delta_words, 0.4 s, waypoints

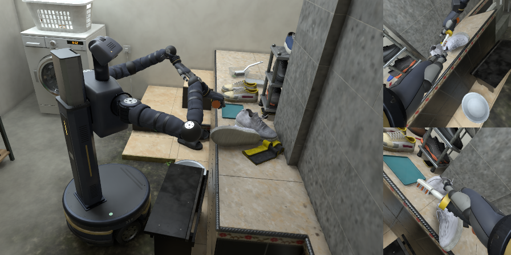R 183 730 1375, 20 98 3, 94 -20 29, 0, tips 65 96 78, 21 44 89, 5 39 83, -11 37 78, -29 43 69. L -13 707 1634, 4 98 -19, -83 14 54, 30, tips 55 -104 75, 27 -143 97, 4 -153 102, -18 -145 98, -40 -123 85. Base. Camera 1564, 3 53 85, 100 -6 0

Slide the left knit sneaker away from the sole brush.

R right 0t500498503i500499494m500500494r500500495l500500498 L right 1 tipaway 0 close 1t501500500i500500500m500501501r500500500l500500500 B497500509
